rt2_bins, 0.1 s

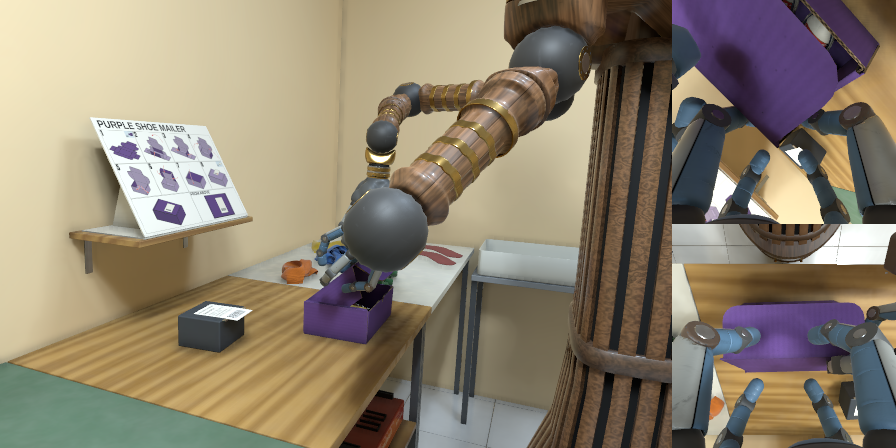R 475 -30 214, 6 0 -100, 70 71 4, 88, tips 0 -54 179, 54 0 179, 0 54 179, -54 0 179. L 517 106 166, 67 -20 -71, -73 -1 -68, 63, tips 0 41 178, 42 0 179, 0 -41 179, -42 0 179. Base. Camera 80 1184 471, 37 -91 -16, -92 -38 3

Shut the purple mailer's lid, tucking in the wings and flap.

0 128 129 128 129 129 129 140 128 128 128 128 128 128 128 128 128 128 128 128 128 128 128 128 128 128 172 128 128 128 128 128 128 128 128 128 128 128 128 128 128 128
